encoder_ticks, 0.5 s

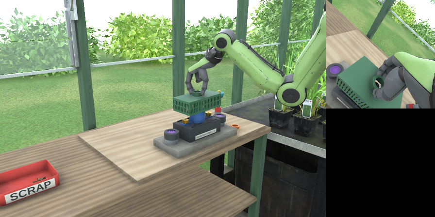R joints 18 12 114 -97 16, 532 -242 222, -2 -2 -100, 96 -30 -1, 32, tips 15 25 124, 24 71 125, 6 71 125, -10 43 56. Torso joints 840. Base. Camera 224 755 486, 40 -87 -31, -91 -41 -2
2250,2182,3343,942,2235,32,15,25,124,24,71,125,6,71,125,-10,43,56,840,0,0,2048

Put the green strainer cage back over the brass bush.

2212,2183,3325,1013,2234,17,18,51,115,22,58,121,6,57,120,-10,43,56,840,0,0,2048
